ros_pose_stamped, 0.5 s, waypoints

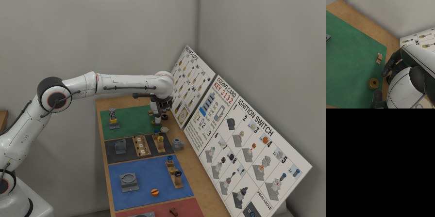R 744 -142 22, 2 3 -100, 71 71 3, 22, tips 24 36 154, 24 97 157, 9 62 105, -14 57 94, -30 56 85. Base. Camera -207 -997 800, 66 57 -49, 64 -76 -1
pose: {position: {x: 0.7439, y: -0.1424, z: 0.0217}, orientation: {x: 0.383, y: 0.923, z: 0.016, w: 0.005}}
gripper: {position: 0.0218}
thumb: {thumb_x: 0.0241, thumb_y: 0.0362, thumb_z: 0.1542}
index: {index_x: 0.0242, index_y: 0.0966, index_z: 0.1565}
middle: {middle_x: 0.0092, middle_y: 0.0620, middle_z: 0.1051}
ring: {ring_x: -0.0137, ring_y: 0.0567, ring_z: 0.0939}
little: {little_x: -0.0303, little_y: 0.0557, little_z: 0.0847}
base: {forward: 0.0000, left: 0.0000, turn_left: 0.000}

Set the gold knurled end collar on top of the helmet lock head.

pose: {position: {x: 0.7399, y: -0.1342, z: 0.0063}, orientation: {x: 0.383, y: 0.923, z: 0.016, w: 0.005}}
gripper: {position: 0.0220}
thumb: {thumb_x: 0.0241, thumb_y: 0.0356, thumb_z: 0.1542}
index: {index_x: 0.0244, index_y: 0.0962, index_z: 0.1565}
middle: {middle_x: 0.0092, middle_y: 0.0620, middle_z: 0.1047}
ring: {ring_x: -0.0137, ring_y: 0.0568, ring_z: 0.0939}
little: {little_x: -0.0301, little_y: 0.0557, little_z: 0.0848}
base: {forward: -0.0001, left: 0.0001, turn_left: 0.000}
